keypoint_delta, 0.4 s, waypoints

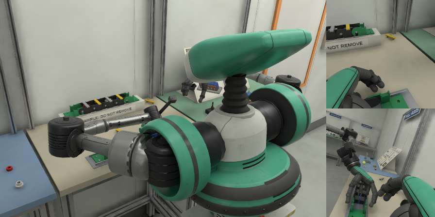R 152 535 1182, -29 80 -53, -84 -47 -26, 69, tips 15 5 125, 23 89 125, 6 89 126, -10 40 66, -22 39 59. L 20 643 1066, 46 82 35, 58 2 -81, 71, tips 15 -3 125, 24 -88 126, 7 -89 126, -10 -40 62, -22 -40 56. Base. Camera 1562, 2 45 89, 100 -4 0

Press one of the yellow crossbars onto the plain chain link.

R500500500t500500500i500500500m500499500r500500500l500500500 L474467496503499500495499505t500500500i499498500m500499500r500500503l501501503 B500500500
